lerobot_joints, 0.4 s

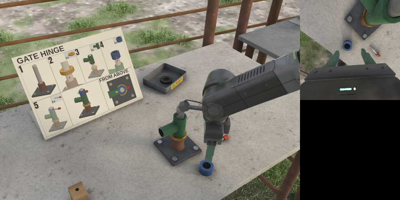R joints -12 35 95 0 50 -10, 512 25 97, 0 0 -100, 37 -93 0, 70. Torso joints 481. Camera 363 615 742, 40 -67 -62, -86 -52 0
{"j1.pos": -11.5, "j2.pos": 35.0, "j3.pos": 95.5, "j4.pos": -0.1, "j5.pos": 49.5, "j6.pos": -10.2, "grip.pos": 64, "t1.pos": 481.3}

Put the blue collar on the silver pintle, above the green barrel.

{"j1.pos": -12.9, "j2.pos": 37.8, "j3.pos": 97.7, "j4.pos": 0.0, "j5.pos": 44.2, "j6.pos": -2.1, "grip.pos": 64, "t1.pos": 481.4}
